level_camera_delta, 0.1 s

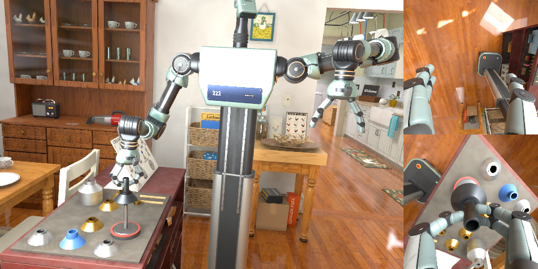R -263 461 1127, -7 100 -5, -81 -8 -59, 15, tips 0 -18 129, 12 14 131, -12 15 131. L 450 167 1010, 0 100 0, -97 0 24, 126, tips 0 75 145, 12 -74 147, -12 -74 147. Base. Camera 667, 1 21 98, 100 -5 0

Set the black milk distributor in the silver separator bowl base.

R500505499502500500485t500507497i500493497m500493497 L500500500
